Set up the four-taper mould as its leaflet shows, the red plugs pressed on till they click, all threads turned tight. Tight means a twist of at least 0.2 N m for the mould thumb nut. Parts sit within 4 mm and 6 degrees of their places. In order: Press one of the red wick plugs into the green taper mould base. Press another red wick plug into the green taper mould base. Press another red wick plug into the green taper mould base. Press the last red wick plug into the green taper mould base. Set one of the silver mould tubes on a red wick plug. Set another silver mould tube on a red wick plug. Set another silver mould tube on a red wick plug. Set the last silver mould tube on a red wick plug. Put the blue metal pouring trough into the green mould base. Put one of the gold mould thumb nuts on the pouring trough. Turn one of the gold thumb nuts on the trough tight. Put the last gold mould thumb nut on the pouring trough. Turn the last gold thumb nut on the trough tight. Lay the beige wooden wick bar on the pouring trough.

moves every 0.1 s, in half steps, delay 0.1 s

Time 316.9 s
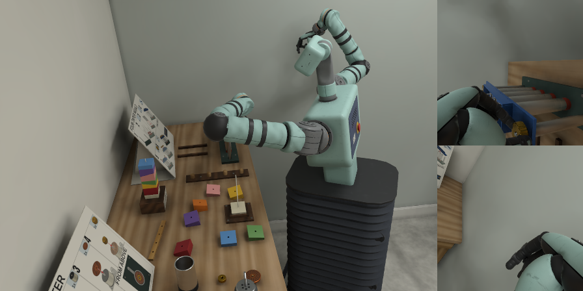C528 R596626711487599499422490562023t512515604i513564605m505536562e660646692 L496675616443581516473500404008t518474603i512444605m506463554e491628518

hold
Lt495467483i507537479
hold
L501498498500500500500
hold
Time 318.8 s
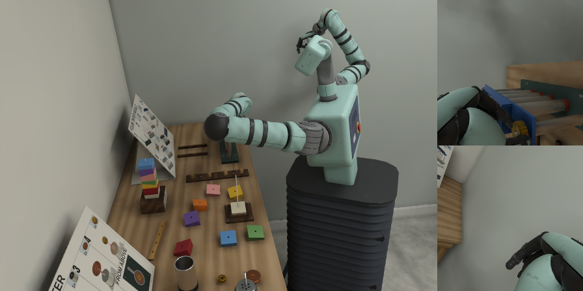C528 R596626711487599499422490562023t512515604i513564605m505536562e660645692 L496675615444581516471498404009t518474603i512443606m506462553e491627517

L501498498t500502500i500499500
Lt499502500i500499500
Lt499502500i500498500
Lt497507500i501495499m500501503
Lt495508500i501497499m500500505
Lt495506501i501499500m500500505
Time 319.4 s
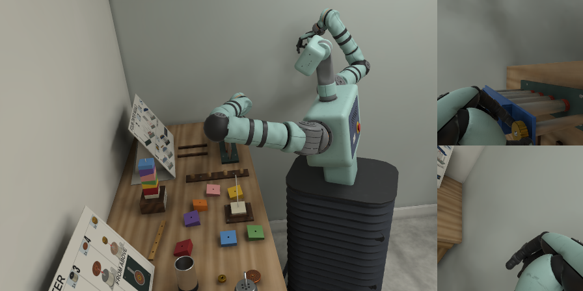C528 R596626711487599499422490562023t512515604i513564605m505536562e660645692 L496675616444581517470499405015t518478604i512439606m506462554e491628517

Lt497502501m500500505
Li500501500m500501504
Lt499499500m500501503
hold
hold
L503470497503506500500t500503500i500497500
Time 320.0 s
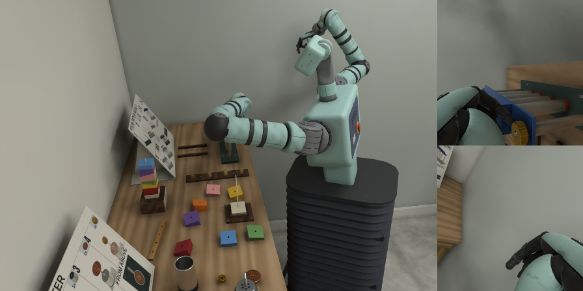C528 R596626711487599499422490562023t512515604i513564605m505536562e660645692 L496675616444581517470499405020t513483604i513438605m506464562e491628517

L504444498
L503436497i500498500m500500501
L503438497
L501460498
hold
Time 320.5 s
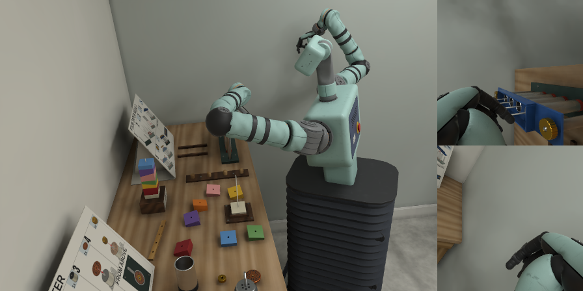C528 R596626711487599499422490562023t512515604i513564605m505536562e660645692 L497663616445581519467500406024t513486604i513436605m506464562e494621515

hold
L501498496
hold
Lt500503501i500496501m499500504
Lt500510501i502488501m499497518
